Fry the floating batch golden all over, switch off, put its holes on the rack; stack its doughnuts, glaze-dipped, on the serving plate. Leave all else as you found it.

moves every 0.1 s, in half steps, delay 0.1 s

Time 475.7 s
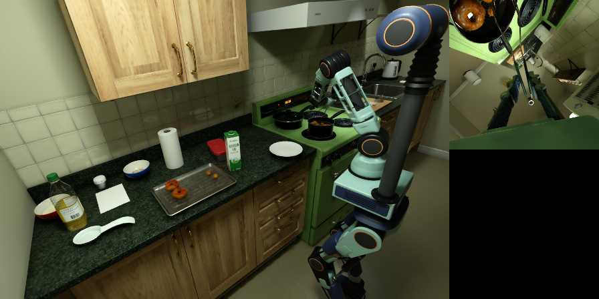C527 R667611612563525574445447565026e612537494

R500500500
hold
R502500502500504498500
R500500508500510498500
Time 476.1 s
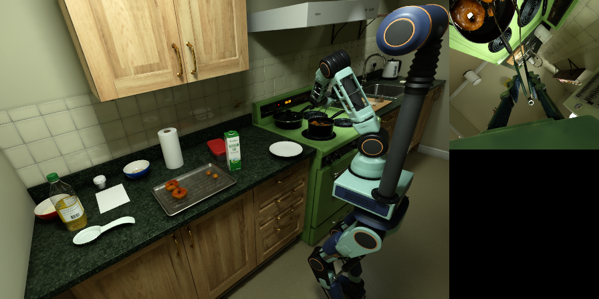C527 R667611613564524573446447565026e611537495

R499502516500516498500
R500502520502522498500
R495512523502520498500
R490528529500514498500
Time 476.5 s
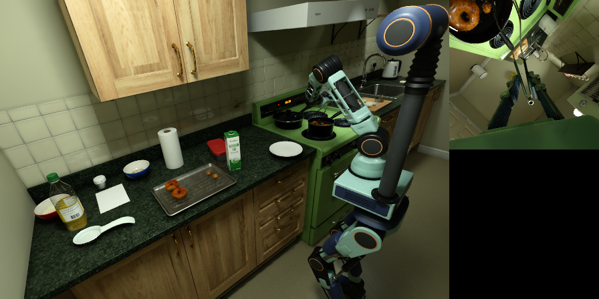C527 R667612617574523563455447572026e606544502

R489540524500508500500
R495544515
R499540504
R503532495
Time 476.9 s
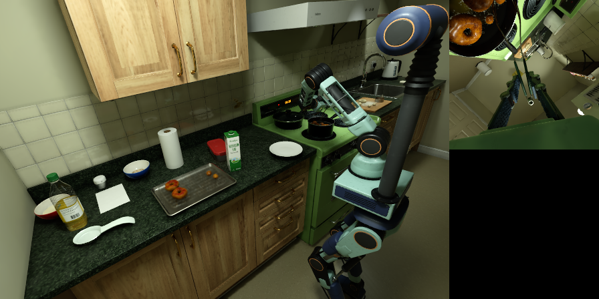C527 R665621620576523560458447574026e601552509

R504522493
R503510495
hold
hold
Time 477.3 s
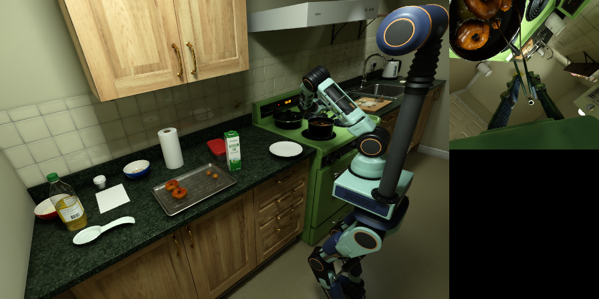C527 R666624619576523561458447574026e600553509

R500498500500500500490
hold
hold
hold
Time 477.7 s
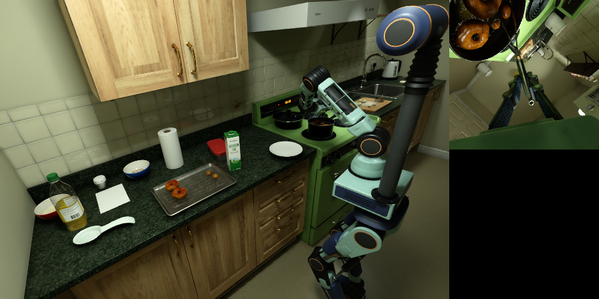C527 R666624619576523561458447574018e600553509

hold
hold
R500496498
R507480487
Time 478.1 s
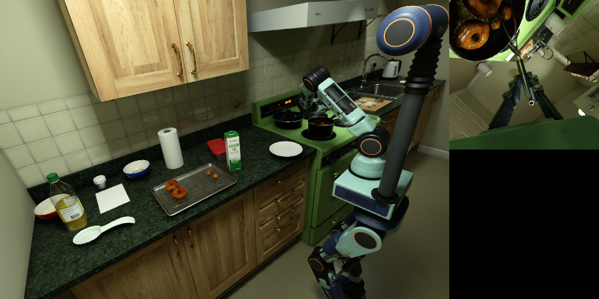C527 R666624619576523561458447574018e600553509

R511458478498500498500
R510440480495500497500
R504432491489500494500
R493434513482500490500
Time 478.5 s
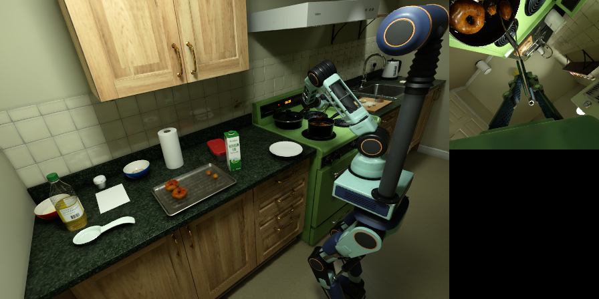C527 R668612616577524560456452576018e606544503

R480440535475502484500
R474448548471500482500
R474454548469500481500
R480462539475500484500
